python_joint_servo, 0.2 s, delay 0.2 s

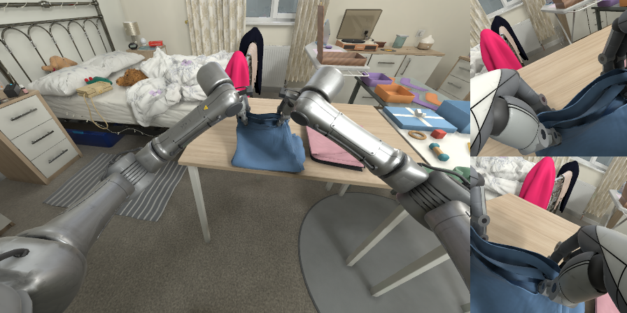R joints 64 34 -43 101 41 -81 65, 751 -49 910, 10 26 -96, 99 5 12, 1, tips 19 51 133, 25 73 134, 7 63 139, -11 61 131. L joints 58 30 -33 101 37 -87 57, 750 75 911, 10 -26 -96, -99 5 -12, 1, tips 17 -42 135, 26 -58 137, 6 -59 137, -11 -51 130. Torso joints 546. Base. Camera 140 14 1254, 75 13 -65, 16 -99 0
right.servo_j([1.114, 0.596, -0.755, 1.757, 0.713, -1.413, 1.138])
right.gripper.move(0.001)
right.move_thumb(0.019, 0.051, 0.133)
right.move_index(0.025, 0.073, 0.134)
right.move_middle(0.007, 0.063, 0.139)
right.move_ring(-0.011, 0.061, 0.131)
left.servo_j([1.018, 0.518, -0.571, 1.767, 0.638, -1.515, 0.994])
left.gripper.move(0.001)
left.move_thumb(0.017, -0.042, 0.135)
left.move_index(0.026, -0.058, 0.137)
left.move_middle(0.006, -0.059, 0.137)
left.move_ring(-0.011, -0.051, 0.130)
torso.move(0.546)
base.move(0.000, 0.000, 0.000)

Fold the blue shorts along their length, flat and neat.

right.servo_j([1.140, 0.534, -0.778, 1.539, 0.755, -1.332, 1.056])
right.gripper.move(0.000)
right.move_thumb(0.020, 0.068, 0.126)
right.move_index(0.024, 0.070, 0.133)
right.move_middle(0.006, 0.049, 0.132)
right.move_ring(-0.011, 0.060, 0.131)
left.servo_j([1.054, 0.472, -0.597, 1.547, 0.669, -1.432, 0.926])
left.gripper.move(0.000)
left.move_thumb(0.020, -0.068, 0.125)
left.move_index(0.022, -0.043, 0.130)
left.move_middle(0.006, -0.049, 0.132)
